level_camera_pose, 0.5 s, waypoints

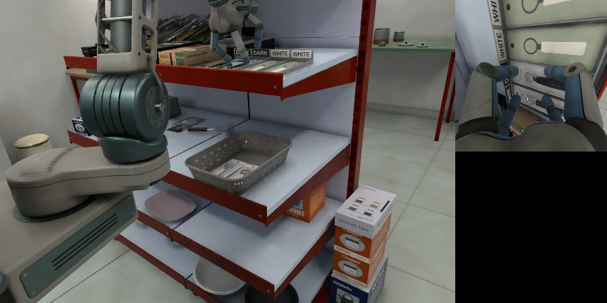R 33 127 994, 31 86 39, -94 35 -1, 73, tips 0 -46 158, 46 0 158, 0 46 158, -45 0 158. Camera 511, -3 41 91, 100 8 0
R508532499531586539406535499073t500500500i500500500m500500500r500500500

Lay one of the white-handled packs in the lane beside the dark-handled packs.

R493528483531587539406535497075t500499500i501500500m500501500r498500500
